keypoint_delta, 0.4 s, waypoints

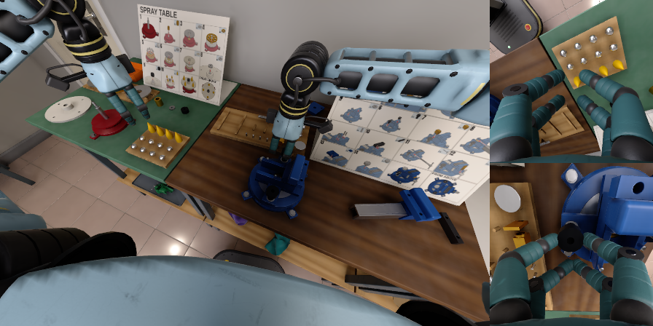R 102 364 290, -1 100 0, -34 0 -94, 23, tips 18 -20 130, 19 19 130, -19 7 129, -19 -3 128. L -277 275 335, 0 100 0, -66 0 75, 16, tips 19 17 131, 19 -16 131, -19 -16 131, -19 16 131. Base. Camera 456, 0 83 56, 100 0 0

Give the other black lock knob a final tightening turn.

R500500504502501484504501516t500525489i500462477m500470478r500530477 L500500500t500499500i500500500m500500500r500500500 B500500500
